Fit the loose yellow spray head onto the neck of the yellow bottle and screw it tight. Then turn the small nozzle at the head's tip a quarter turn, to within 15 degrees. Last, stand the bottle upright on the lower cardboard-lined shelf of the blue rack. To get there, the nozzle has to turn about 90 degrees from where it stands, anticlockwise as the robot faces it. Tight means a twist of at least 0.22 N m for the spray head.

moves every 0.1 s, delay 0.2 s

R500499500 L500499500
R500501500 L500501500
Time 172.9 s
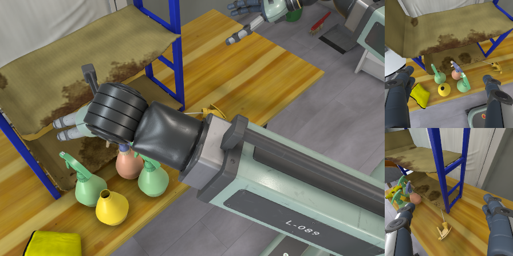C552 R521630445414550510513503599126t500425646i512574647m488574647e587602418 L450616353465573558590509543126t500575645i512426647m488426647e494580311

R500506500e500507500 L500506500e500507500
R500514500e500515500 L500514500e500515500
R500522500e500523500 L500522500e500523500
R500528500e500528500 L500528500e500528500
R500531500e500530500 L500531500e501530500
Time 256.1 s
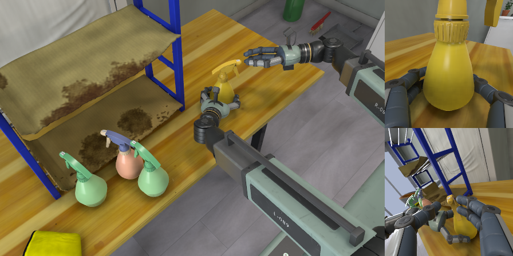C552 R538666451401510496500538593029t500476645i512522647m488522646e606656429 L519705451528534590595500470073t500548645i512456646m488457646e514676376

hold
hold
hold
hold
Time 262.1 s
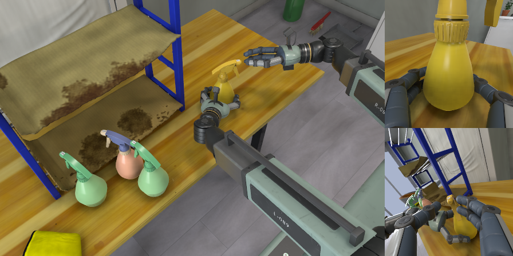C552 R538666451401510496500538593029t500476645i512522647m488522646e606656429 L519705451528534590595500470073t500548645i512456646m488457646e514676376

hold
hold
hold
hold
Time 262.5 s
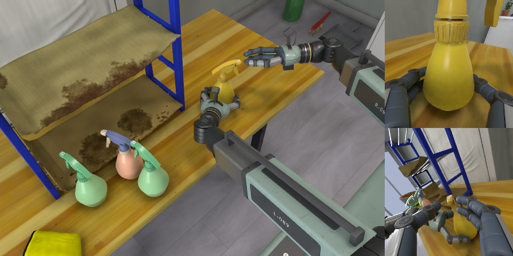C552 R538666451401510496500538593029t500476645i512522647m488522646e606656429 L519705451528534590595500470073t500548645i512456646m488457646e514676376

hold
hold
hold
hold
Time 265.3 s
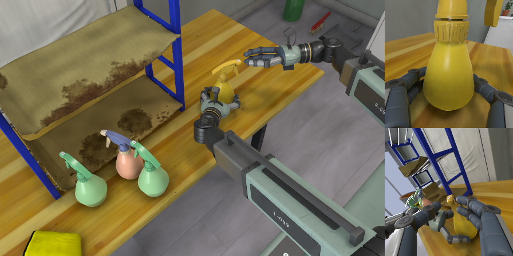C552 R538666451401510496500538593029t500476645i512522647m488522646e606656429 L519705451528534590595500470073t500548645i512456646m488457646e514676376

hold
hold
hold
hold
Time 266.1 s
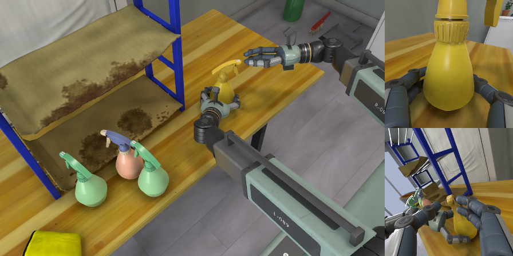C552 R538666451401510496500538593029t500476645i512522647m488522646e606656429 L519705451528534590595500470073t500548645i512456646m488457646e514676376

hold
hold
hold
hold
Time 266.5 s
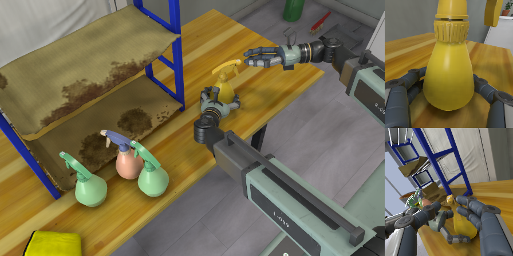C552 R538666451401510496500538593029t500476645i512522647m488522646e606656429 L519705451528534590595500470073t500548645i512456646m488457646e514676376

hold
hold
hold
hold
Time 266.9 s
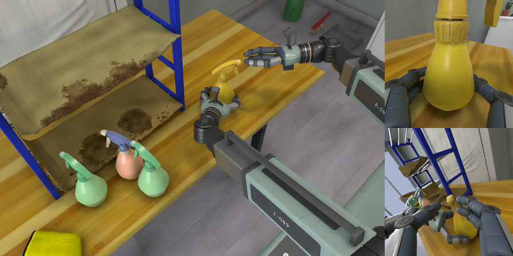C552 R538666451401510496500538593029t500476645i512522647m488522646e606656429 L519705451528534590595500470073t500548645i512456646m488457646e514676376

hold
hold
hold
hold
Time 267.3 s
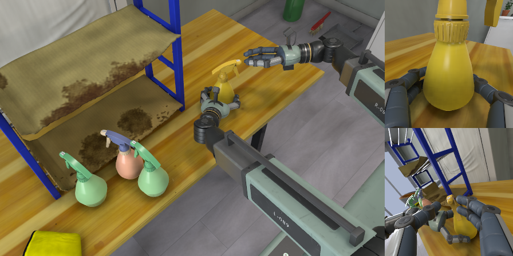C552 R538666451401510496500538593029t500476645i512522647m488522646e606656429 L519705451528534590595500470073t500548645i512456646m488457646e514676376

hold
hold
hold
hold
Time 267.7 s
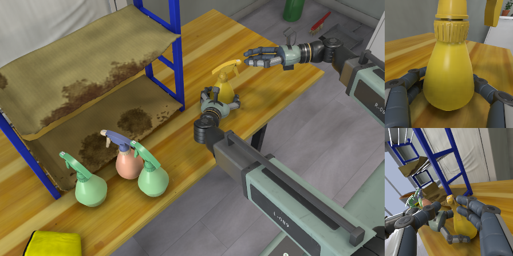C552 R538666451401510496500538593029t500476645i512522647m488522646e606656429 L519705451528534590595500470073t500548645i512456646m488457646e514676376

hold
hold
hold
hold
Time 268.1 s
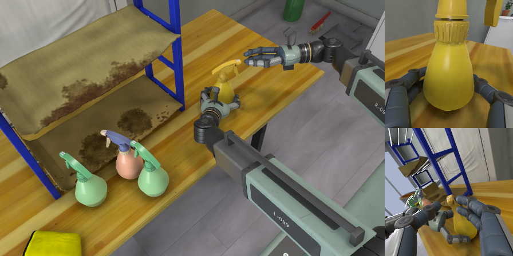C552 R538666451401510496500538593029t500476645i512522647m488522646e606656429 L519705451528534590595500470073t500548645i512456646m488457646e514676376

R496499500500499499500
R492499500
R487499500500498498500
R485500500
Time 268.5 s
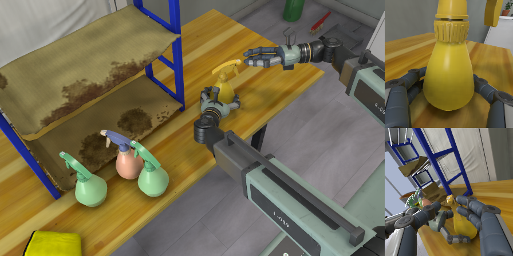C552 R537666451401510496500538593029t500476645i512522647m488522646e606656429 L519705451528534590595500470073t500548645i512456646m488457646e514676376

R486500500
R489500499
R494500499
hold
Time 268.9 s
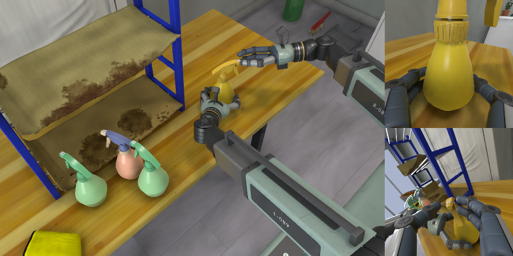C552 R533666451401512494499538593029t500476645i512522647m488522646e602656431 L519705451528534590595500470073t500548645i512456646m488457646e514676376

hold
hold
hold
hold
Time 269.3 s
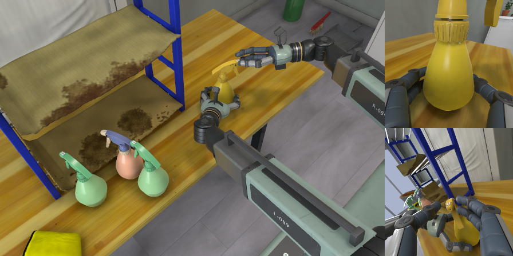C552 R532666451401512495499538593029t500476645i512522647m488522646e601656431 L519705451528534590595500470073t500548645i512456646m488457646e514676376

hold
hold
hold
hold
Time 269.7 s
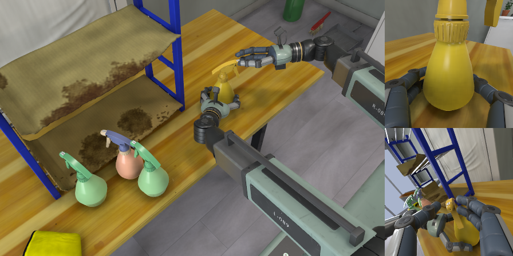C552 R532666451401512495499538593029t500476645i512522647m488522646e601656431 L519705451528534590595500470073t500548645i512456646m488457646e514676376

Rt500505500i500495500m500495500
hold
Ri500495500m500495500
Rt500505500i500494500m500495500
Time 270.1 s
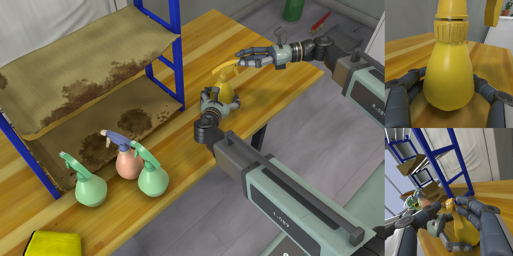C552 R532666451401512495499538593025t500478645i512520647m488521647e601656431 L519705451528534590595500470073t500548645i512456646m488457646e514676376

Rt500505500i500495500m500495500
Ri500495500m500495500
Rt500505500i500494500m500495500
Rt500505500i500494500m500495500
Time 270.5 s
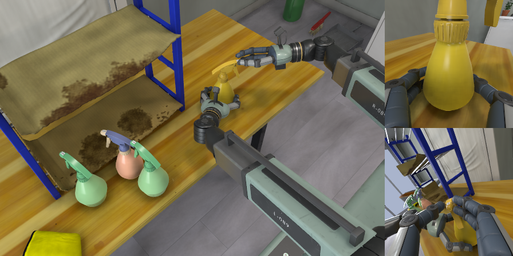C552 R532666451401512495499538593013t500484645i512514647m488515647e601656431 L519705451528534590595500470073t500548645i512456646m488457646e514676376

Rt500502500i500494500m500499500
Rt500499500i500494500
Rt500504498i500498498m500495498
Rt500511496i500494497m500490497
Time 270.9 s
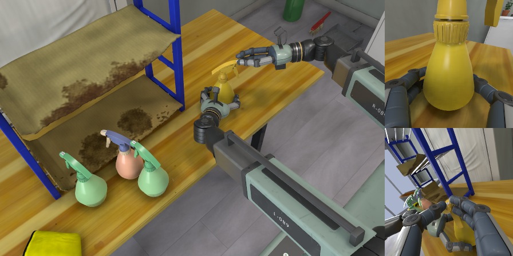C552 R532666451401512495499538593007t500487646i512508647m488513647e601656431 L519705451528534590595500470073t500547645i512456646m488457647e514676376

Rt500516493i500491495m500487495
Rt500516493m500486494
R500499499508499500500i500494497m500484493
R500499499521497501500m500483493
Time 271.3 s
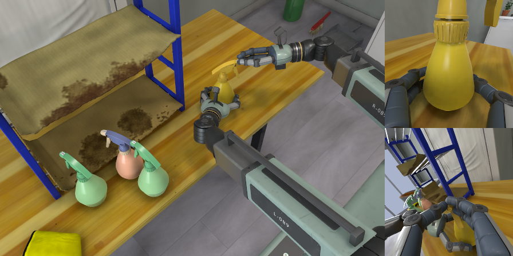C552 R532666451401512495499538593000t500490645i512501644m488513647e601656431 L519705451528534590595500470073t500547645i512456646m488457646e514676376

R500499498537495503500
R500499498551493505500
R500500497560492505500
R500500497564492506500
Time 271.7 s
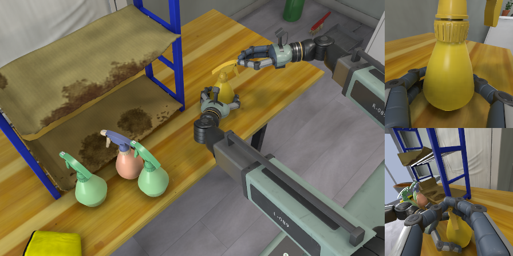C552 R532666450401512494495503600000t500491645i512499643m488513647e601656430 L519705451528534590595500470073t500548645i512456646m488457646e514676376

R500501498565492506500
R500501498565492506500
R500501499561493505500
R500500499554493504500
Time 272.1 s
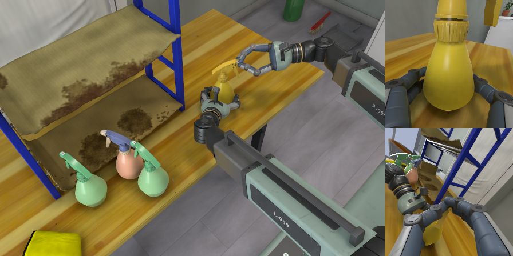C552 R532667450401512494488433573000t500490645i512499643m488513647e601656430 L519704451528534590595500470073t500547645i512456646m488457646e514676376

R500500499540495503500
R500499500523497502500
hold
hold
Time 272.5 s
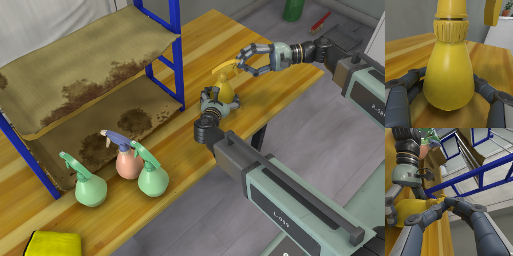C552 R532668449401513494486406531000t500490645i512499643m488513647e601656430 L519704451528534590595500470073t500548645i512456646m488457646e514676376

hold
hold
hold
hold
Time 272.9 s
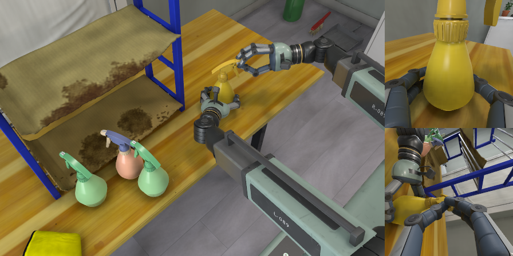C552 R532668450401512494487405527000t500490645i512499643m488513647e601656430 L519704451528534590595500470073t500548645i512456646m488457646e514676376

hold
hold
hold
hold
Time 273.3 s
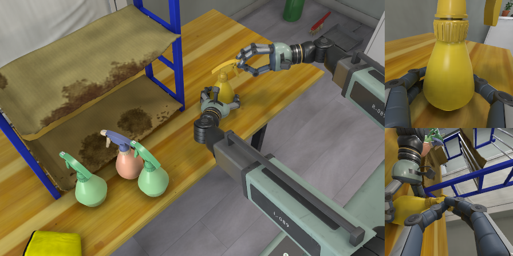C552 R532668450401512494487405527000t500490645i512499643m488513647e601656430 L519704451528534590595500470073t500548645i512456646m488457646e514676376

Rt500512494
Rt500506497i500499499m500492497
Rt500499500i500501500m500501500
Rt500498500i500503500m500503500
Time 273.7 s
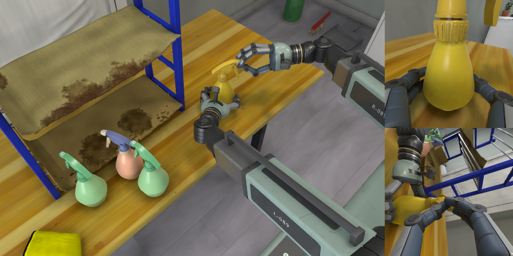C552 R532667450401512494487405527000t500490645i512499643m488512647e601656430 L519704451528534590595500470073t500548645i512456646m488457646e514676376

Rt500497500i500505501m500505500
Rt500489500i500516502m500511500
Rt500486500i500519503
R500499500t500489500i500517503m500506500
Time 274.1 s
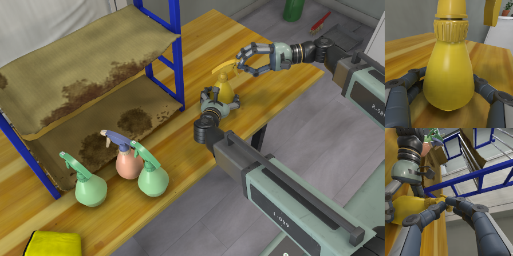C552 R532667450401512494487405527009t500485645i512505643m488517647e601656430 L519705451528534590595500470073t500548645i512456646m488457646e514676376

Rt500496500i500511502
hold
Rt500501500
R503499500
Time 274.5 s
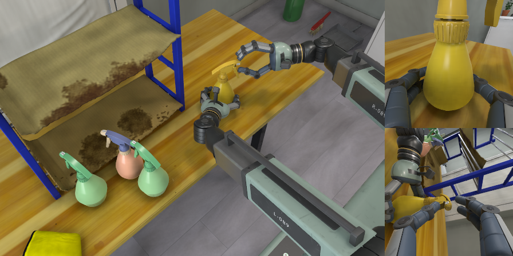C552 R532667450401512494487405527030t500475645i512521646m488523647e601656430 L519705451528534590595500470073t500548645i512456646m488457646e514676376

R507498500i500501500
R515497501
R522496501
R524496501
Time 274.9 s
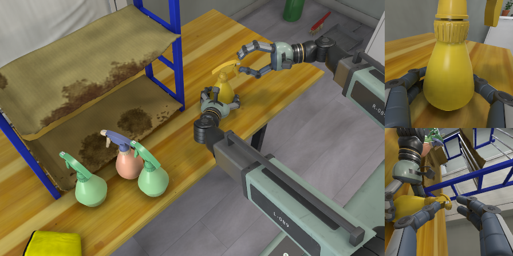C552 R534667450401512495487405527030t500475645i512522646m488523647e603656430 L519705451528534590595500470073t500548645i512456646m488457646e514676376

R520497501
R513498501
hold
R503499500
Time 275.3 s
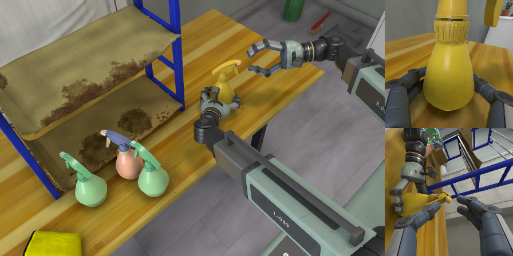C552 R541666450401512495487405527030t500475645i512523646m488523647e607655429 L519705451528534590595500470073t500548645i512456646m488457646e514676376

hold
hold
hold
hold
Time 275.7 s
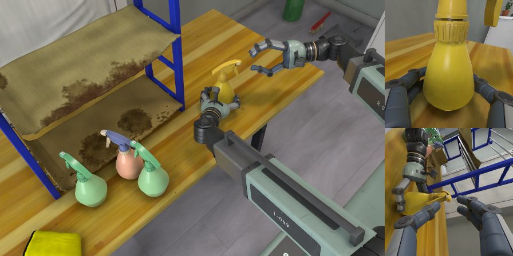C552 R542666450401512494487405527030t500475645i512523646m488523647e609655429 L519705451528534590595500470073t500548645i512456646m488457646e514676376

hold
R499500500
hold
hold
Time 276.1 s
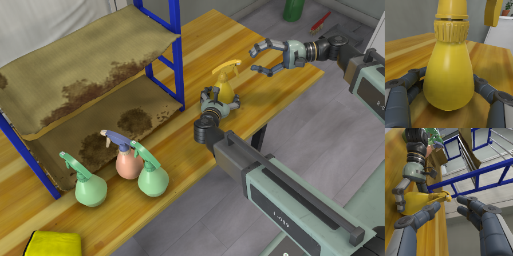C552 R542666450401512494487405527030t500475645i512523646m488523647e609655429 L519705451528534590595500470073t500548645i512456646m488457646e514676376

hold
hold
hold
hold
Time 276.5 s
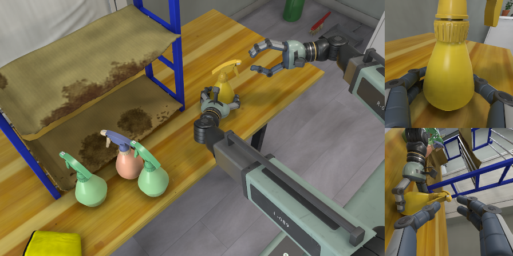C552 R542666450401512494487405527030t500475645i512523646m488523647e609655430 L519705451528534590595500470073t500548645i512456646m488457646e514676376

hold
hold
hold
hold
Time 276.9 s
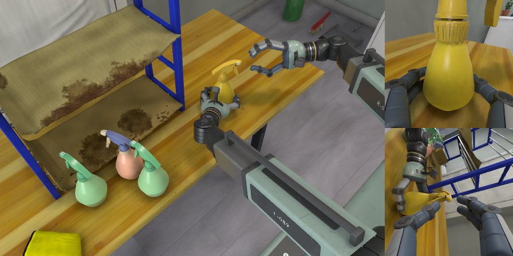C552 R542666450401512494487405527030t500475645i512523646m488523647e609655430 L519705451528534590595500470073t500548645i512456646m488457646e514676376

hold
hold
hold
hold
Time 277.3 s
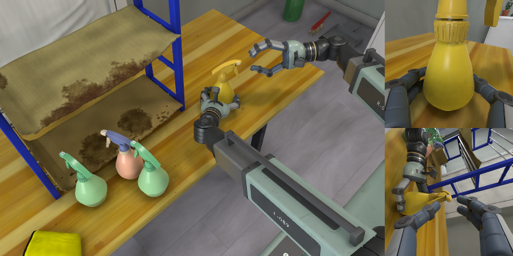C552 R542666450401512494487405527030t500475645i512523646m488523647e609655430 L519705451528534590595500470073t500548645i512456646m488457646e514676376

hold
hold
hold
hold
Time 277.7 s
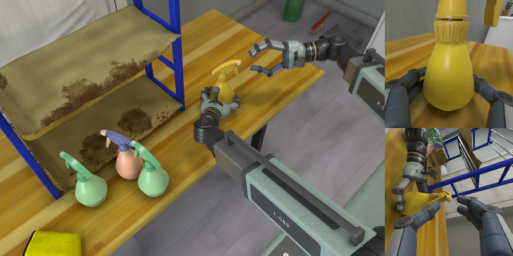C552 R542666450401512494487405527030t500475645i512523646m488523647e609655430 L519705451528534590595500470073t500548645i512456646m488457646e514676376

hold
hold
hold
hold
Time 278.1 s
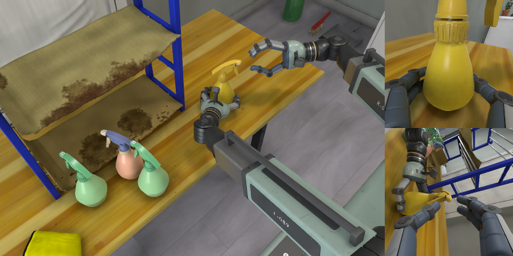C552 R542666450401512494487405527030t500475645i512523646m488523647e609655430 L519705451528534590595500470073t500548645i512456646m488457646e514676376

hold
hold
hold
hold
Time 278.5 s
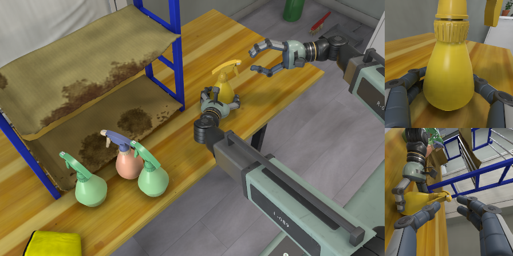C552 R542666450401512494487405527030t500475645i512523646m488523647e609655430 L519705451528534590595500470073t500548645i512456646m488457646e514676376

hold
hold
hold
hold
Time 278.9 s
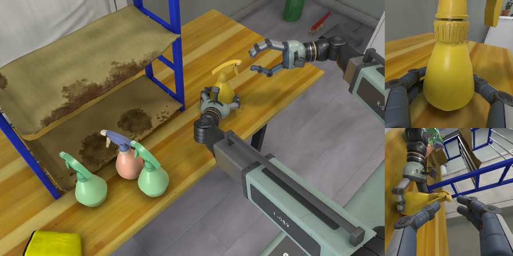C552 R542666450401512494487405527030t500475645i512523646m488523647e609655430 L519705451528534590595500470073t500548645i512456646m488457646e514676376

hold
hold
hold
hold
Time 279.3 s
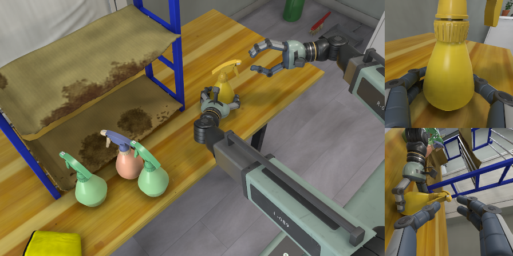C552 R542666450401512494487405527030t500475645i512523646m488523647e609655430 L519705451528534590595500470073t500548645i512456646m488457646e514676376

hold
hold
hold
hold
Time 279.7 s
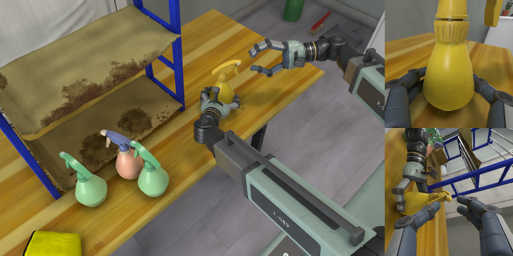C552 R542666450401512494487405527030t500475645i512523646m488523647e609655430 L519705451528534590595500470073t500548645i512456646m488457646e514676376

hold
hold
hold
hold
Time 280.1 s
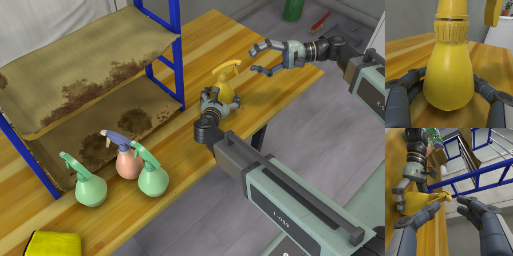C552 R542666450401512494487405527030t500475645i512523646m488523647e609655430 L519705451528534590595500470073t500548645i512456646m488457646e514676376

hold
hold
hold
hold
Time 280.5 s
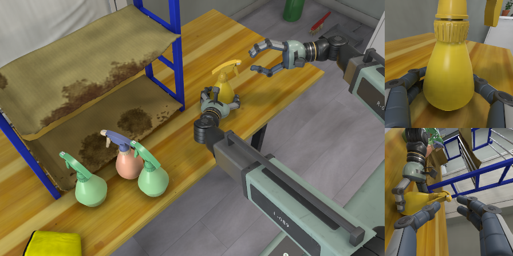C552 R542666450401512494487405527030t500475645i512523646m488523647e609655430 L519705451528534590595500470073t500548645i512456646m488457646e514676376

hold
hold
hold
hold
